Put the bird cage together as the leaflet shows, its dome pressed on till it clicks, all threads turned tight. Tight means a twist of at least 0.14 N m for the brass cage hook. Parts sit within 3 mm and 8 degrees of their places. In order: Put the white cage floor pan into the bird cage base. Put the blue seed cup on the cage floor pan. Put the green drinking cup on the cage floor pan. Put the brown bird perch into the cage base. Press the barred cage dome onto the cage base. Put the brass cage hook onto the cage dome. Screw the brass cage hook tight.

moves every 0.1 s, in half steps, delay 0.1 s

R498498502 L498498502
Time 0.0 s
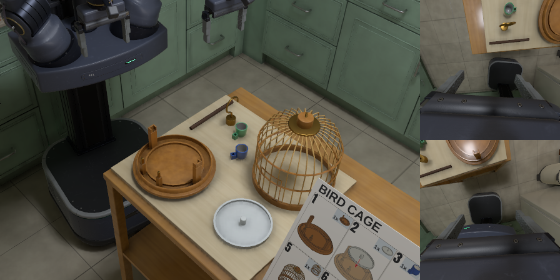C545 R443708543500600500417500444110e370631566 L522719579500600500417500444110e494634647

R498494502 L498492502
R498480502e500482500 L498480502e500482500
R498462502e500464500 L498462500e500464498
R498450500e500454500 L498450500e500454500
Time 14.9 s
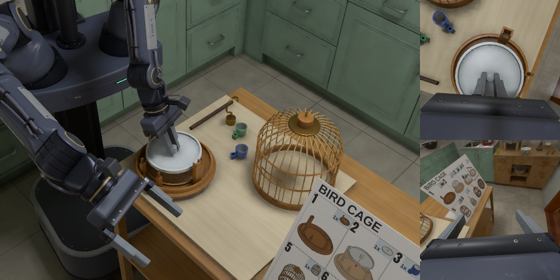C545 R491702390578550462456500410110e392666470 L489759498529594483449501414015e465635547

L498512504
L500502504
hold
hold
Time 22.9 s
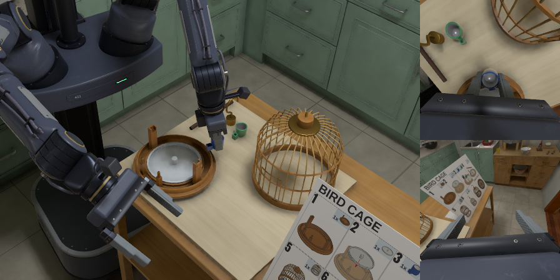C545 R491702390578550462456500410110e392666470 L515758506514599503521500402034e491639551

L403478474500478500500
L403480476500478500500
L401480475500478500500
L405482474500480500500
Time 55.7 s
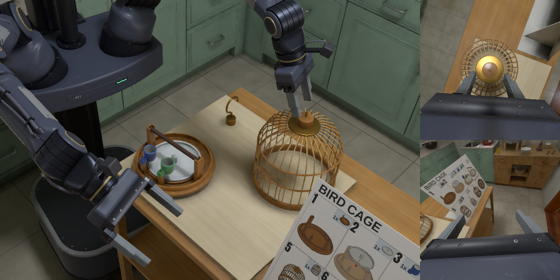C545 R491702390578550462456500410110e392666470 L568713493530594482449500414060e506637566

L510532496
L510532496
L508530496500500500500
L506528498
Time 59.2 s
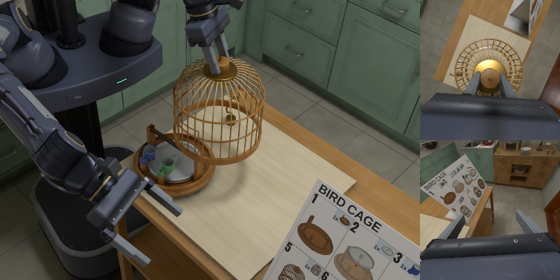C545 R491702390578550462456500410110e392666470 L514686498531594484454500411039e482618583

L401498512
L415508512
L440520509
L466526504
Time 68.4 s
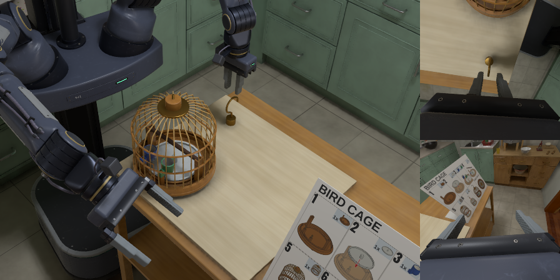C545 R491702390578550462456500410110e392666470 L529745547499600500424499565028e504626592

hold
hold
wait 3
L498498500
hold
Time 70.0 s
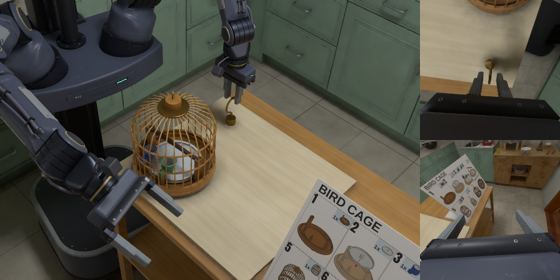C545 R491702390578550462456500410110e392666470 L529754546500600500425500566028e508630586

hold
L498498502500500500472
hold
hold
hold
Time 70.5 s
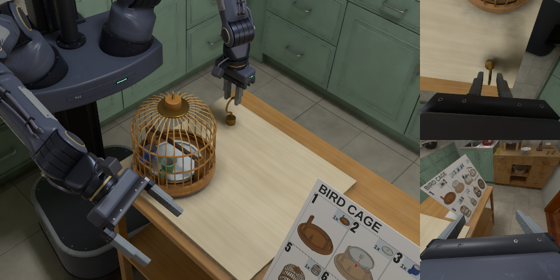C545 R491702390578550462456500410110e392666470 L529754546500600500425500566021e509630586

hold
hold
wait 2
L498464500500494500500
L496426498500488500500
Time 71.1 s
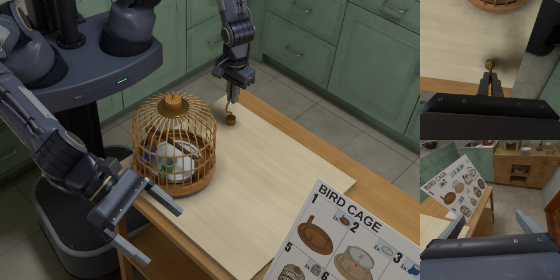C545 R491702390578550462456500410110e392666470 L529754546500600500425500566006e509630586

L490394492498474498500
L483384485500460500500
L475382473500450500500
L466388462500444500500
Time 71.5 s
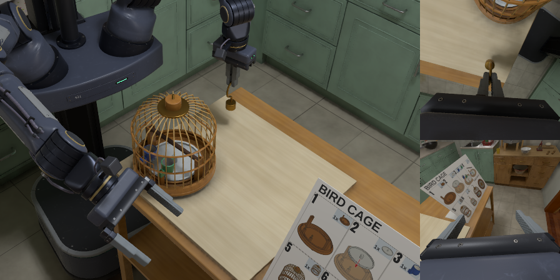C545 R491702390578550462456500410110e392666470 L527734545500600500414500551006e499623596

L456394452500438500500
L449398444500432502500
L445408439500432502500
L439414433500432500500
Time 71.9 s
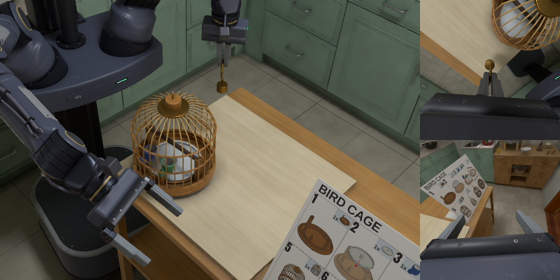C545 R491702390578550462456500410110e392666470 L519712535500600500400500508006e491619600

L435420429500432500500
L433426427498434500500
L430428421498436500500
L430436421500442500500
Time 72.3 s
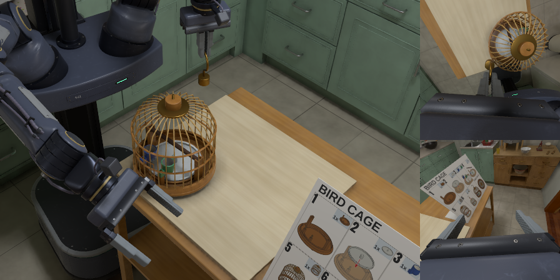C545 R491702390578550462456500410110e392666470 L506694520500600500408500460006e488618594

L435454429500452500500
L443472439498464500500
L460496458498476500500
L477514475498486500500
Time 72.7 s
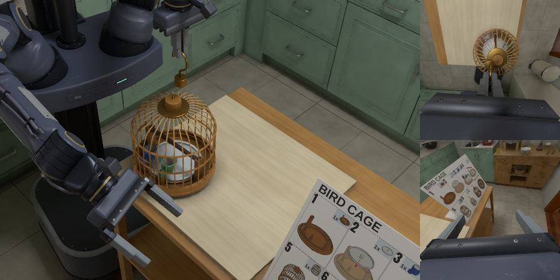C545 R491702390578550462456500410110e392666470 L492684504500600500428501430006e483619582

L488516489498492500500
L494508498500496500500
L498502502
hold
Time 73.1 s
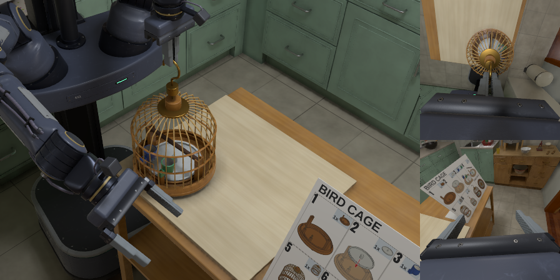C545 R491702390578550462456500410110e392666470 L488687500501600500434500425006e481619578

hold
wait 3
L502498504
hold
hold
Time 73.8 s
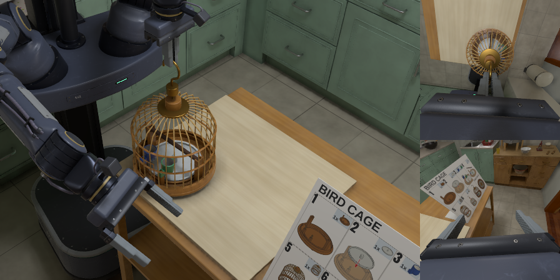C545 R491702390578550462456500410110e392666470 L488687500500600500434500425006e481620578

hold
L500498502
L500500500498500502500
L500502500
L500504502
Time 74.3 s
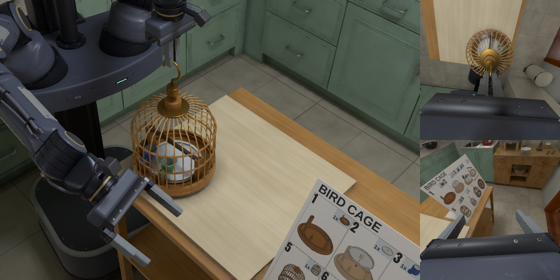C545 R491702390578550462456500410110e392666470 L489687500500600499434499425006e481620578

L500504504
L500504504e492500494
L500504504
L498504502
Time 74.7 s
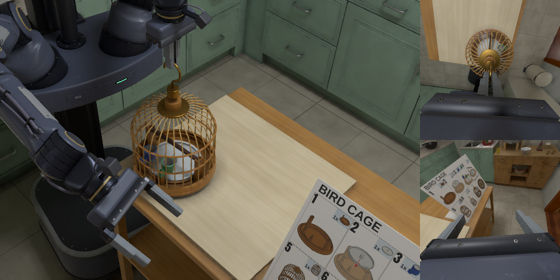C545 R491702390578550462456500410110e392666470 L489689500500600499434499425006e481619578

hold
hold
hold
L500504504
L500508504
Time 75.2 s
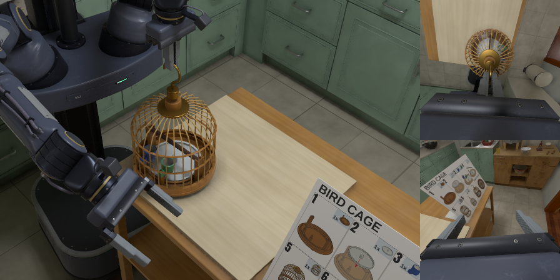C545 R491702390578550462456500410110e392666470 L489689500500600499434499425006e481619578

L500508502
L500506502500508500500
L498504502500546500500
L496504504500586500500
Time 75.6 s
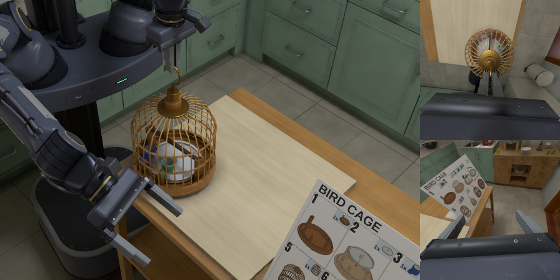C545 R491702390578550462456500410110e392666470 L489691500500600499430499429006e481620578

L498504504500606500500
L498504504500612500500
L496504504500612500500
L496504504500612500500
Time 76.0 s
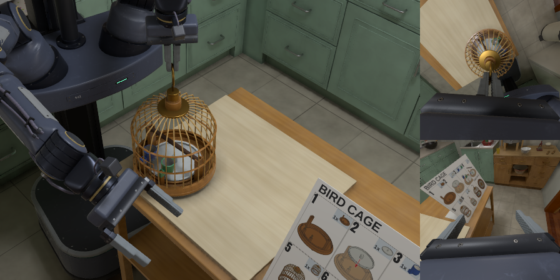C545 R491702390578550462456500410110e392666470 L489691500500600500400500497006e485621578

L496504504500612500500
L498504504502614500500
L498504502502614500500
L498504504502612500500
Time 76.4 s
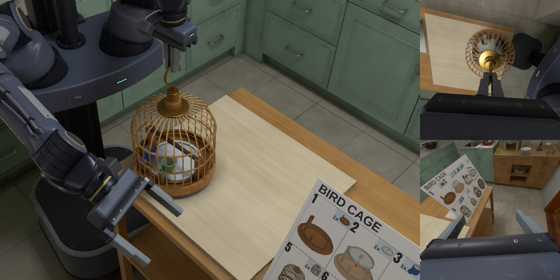C545 R491702390578550462456500410110e392666470 L489691500500600500430500571006e489622578

L496504504500612500500
L496504504500614500500
L498504504502612500500
L498504504502610500500
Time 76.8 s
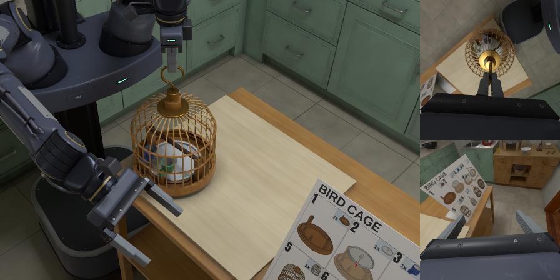C545 R491702390578550462456500410110e392666470 L489691500500600500503500600006e493624578

L498504504500612500500
L498504504500612500500
L498504504502612500500
L498504504502606500540
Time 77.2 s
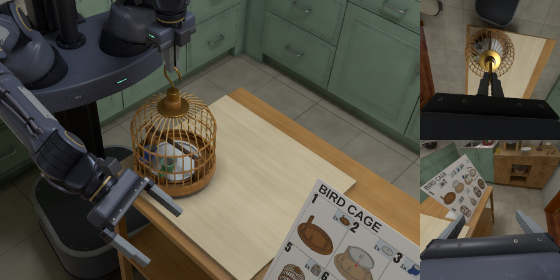C545 R491702390578550462456500410110e392666470 L489691500501600500574499567006e497626578

L498504504500568500540
L498504504500528500540
L498504504502506500540
L500500502500500500539
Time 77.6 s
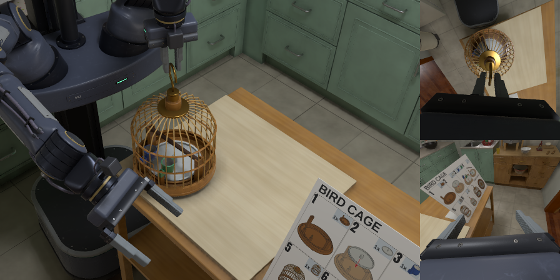C545 R491702390578550462456500410110e392666470 L489692500501600500595499532026e499627578

L500498502
hold
hold
L500498504500492500500
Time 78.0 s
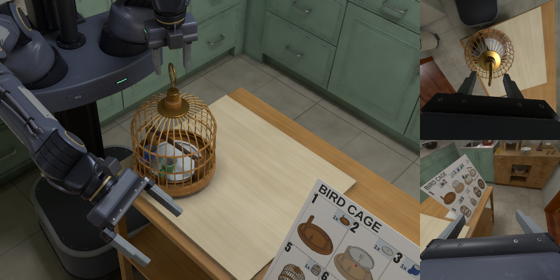C545 R491702390578550462456500410110e392666470 L489692500501600500595499533057e499627578

L500498504500450502500
L498498502500406502500
L498498502500384500500
L500498502500376500500
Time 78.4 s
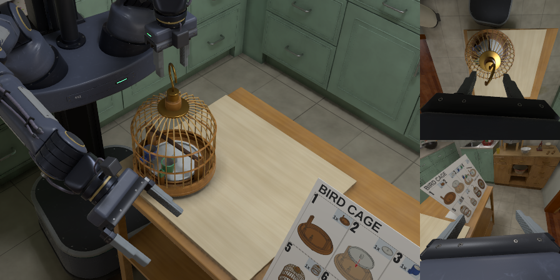C545 R491702390578550462456500410110e392666470 L489692500500600501570500571057e498626578

L500498502500380500500
L500498502500376500500
L498498502500378500500
L498498504500380500500
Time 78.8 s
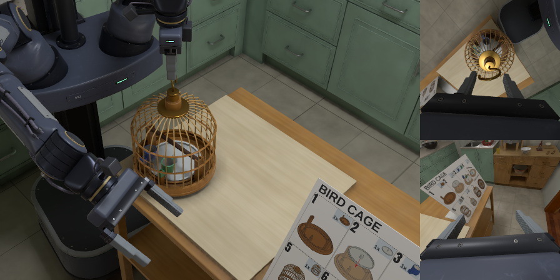C545 R491702390578550462456500410110e392666470 L489691500500600501487499599057e493624578

L500498502500380498500
L500500502500378498500
L500500502500378500500
L500498504500378500500
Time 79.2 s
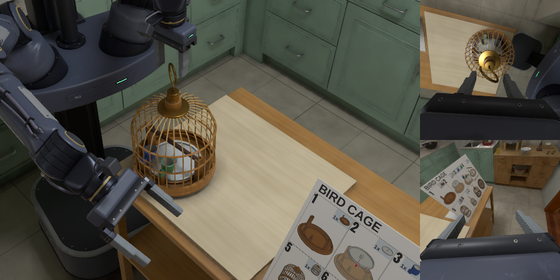C545 R491702390578550462456500410110e392666470 L489692500500600500415500553057e489622578

L500498502498378500500
L500498502498380500500
L500498504500378500500
L500498504500376500500
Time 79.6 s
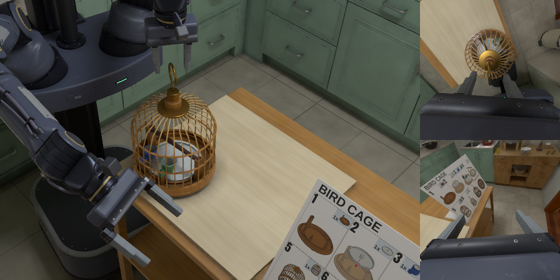C545 R491702390578550462456500410110e392666470 L489691500500600500406500467057e484621578

L500498502500376500500
L498498502500380500500
L500498502500380500500
L500500502500376500500
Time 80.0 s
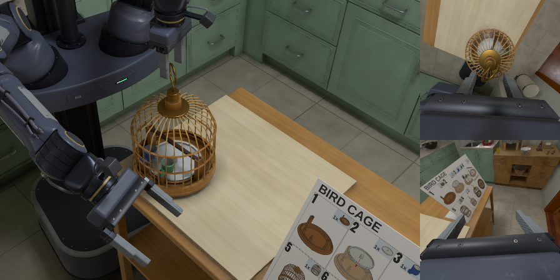C545 R491702390578550462456500410110e392666470 L489691500500600500466500406057e480619577

L500498504498376500500
L500498504498380500500
L500498504500380500500
L500500502500378500476
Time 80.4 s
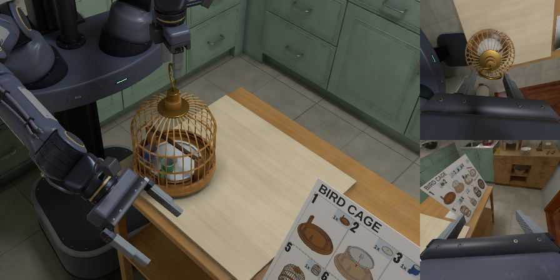C545 R491702390578550462456500410110e392666470 L489691500500600500553500415057e475619577

L500498502500376500500
L500498502500384500460e465500486
L500498502500426500460
L498498502500474500460
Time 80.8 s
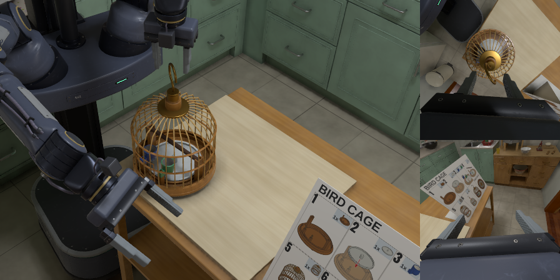C545 R491702390578550462456500410110e392666470 L489691500500600500599500483050e468618575

L502498504500496500460
L502500504500502500471
hold
hold
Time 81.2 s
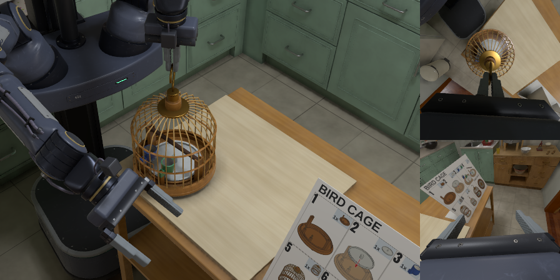C545 R491702390578550462456500410110e392666470 L489691500500600500599500488006e467618574

hold
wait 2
L498500504500548500500
L498502504500596500500
L498504502500616500500
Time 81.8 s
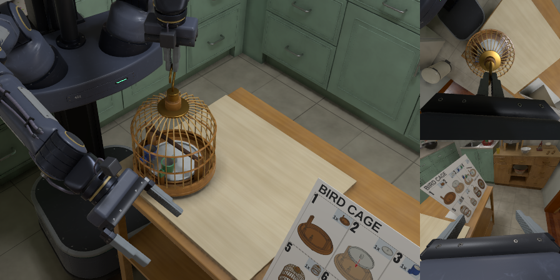C545 R491702390578550462456500410110e392666470 L489691500500600500597500475006e468618575

L498504502500620500500
L498504504500618502500
L498504504500618502500
L498504504502618500500
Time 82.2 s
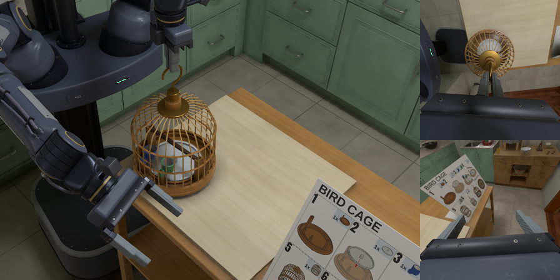C545 R491702390578550462456500410110e392666470 L489691500501600500544499410006e474618576

L498504504502618500500
L498504504502620502500
L498504504500620502500
L498504504500618500500
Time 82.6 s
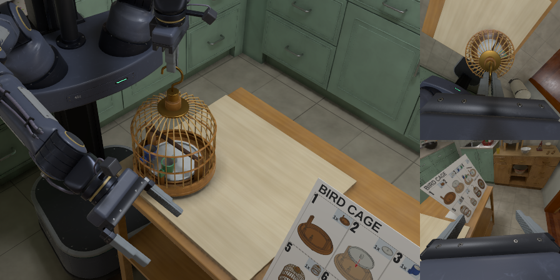C545 R491702390578550462456500410110e392666470 L489691500501600500460500408006e479619577

L498504504502620500500
L498504504502622500500
L498504504502622500500
L498504504502618500500
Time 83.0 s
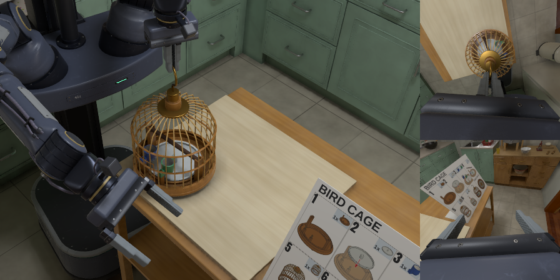C545 R491702390578550462456500410110e392666470 L489691500501600499404500471006e484620578

L498504504502618500500
L498504504502620500500
L498504504502618500500
L498504504502620500500
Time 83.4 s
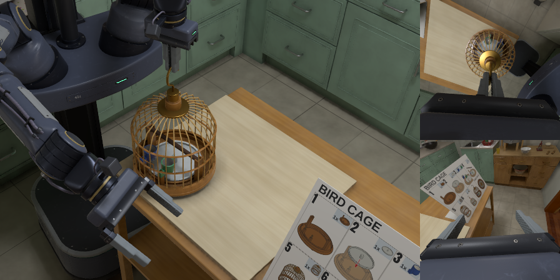C545 R491702390578550462456500410110e392666470 L489691500500600499416501554006e489622578

L498504504502622500500
L498504504500620500500
L498504504500618500500
L498504504500620500500
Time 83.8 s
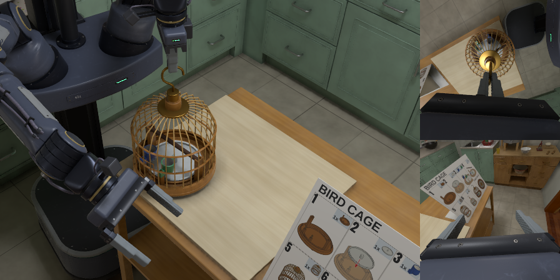C545 R491702390578550462456500410110e392666470 L489691500500600500487500599006e493624578

L498504504502620500500
L498504504502618500500
L498504504500614500540
L498502504500572500540
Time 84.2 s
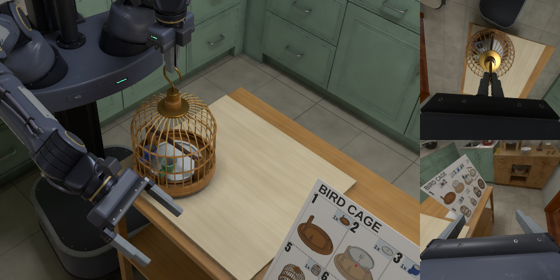C545 R491702390578550462456500410110e392666470 L489691500500600500567500574006e497626578

L498502504500528500540
L498502504500504500540
L498502502500500502540
L500500502500500500538
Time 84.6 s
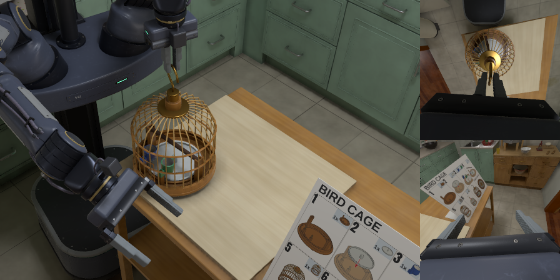C545 R491702390578550462456500410110e392666470 L489691500500600500587500549020e499627578

hold
hold
hold
hold
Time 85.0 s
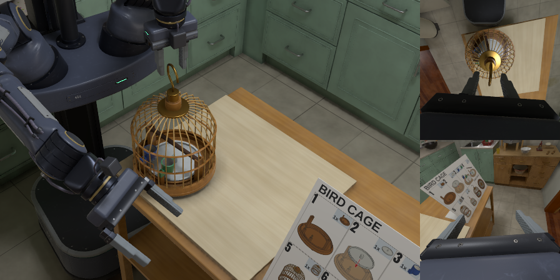C545 R491702390578550462456500410110e392666470 L489692500500600500587500549046e499627578

hold
hold
L500500502500492500500
L500500502500450500500
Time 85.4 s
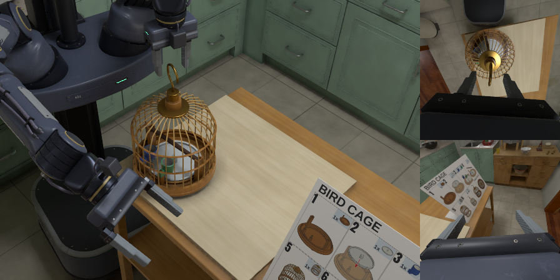C545 R491702390578550462456500410110e392666470 L489692500500600500587500549058e499627578

L500498502500404502500
L498498502500382500500
L500498504500378500500
L500498504500378500500
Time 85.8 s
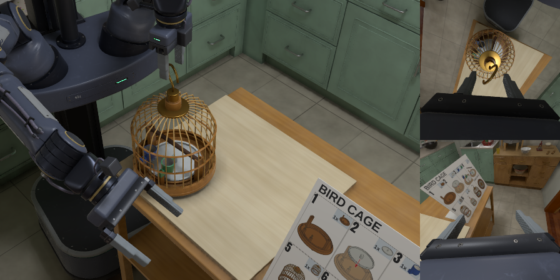C545 R491702390578550462456500410110e392666470 L489692500500600500536500593058e496625578

L500498502500378500500
L500498502500378500500
L500498502500380500500
L500498504500380500500
